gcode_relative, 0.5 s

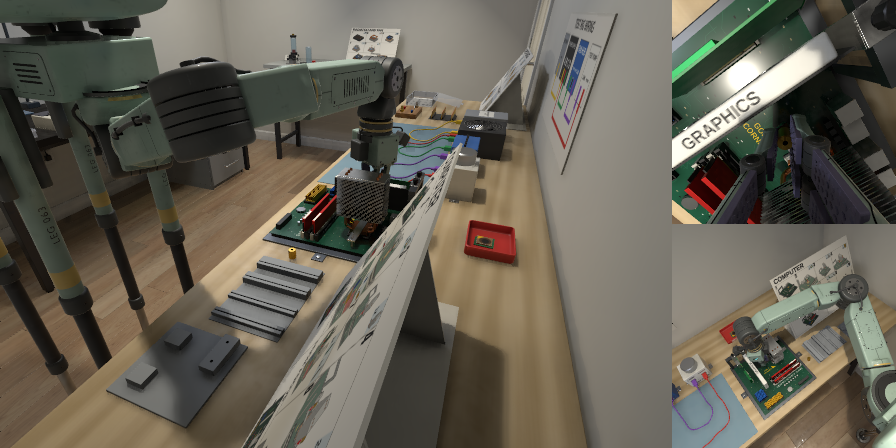R 636 188 59, 0 -5 -100, 82 -57 3, 11. Base. Camera 823 -479 410, -32 80 -51, 93 37 1

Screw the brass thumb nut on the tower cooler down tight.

G91 G1 X0.3 Y0.3 Z0.6 A0.3 B1.5 C29.3 S25.8
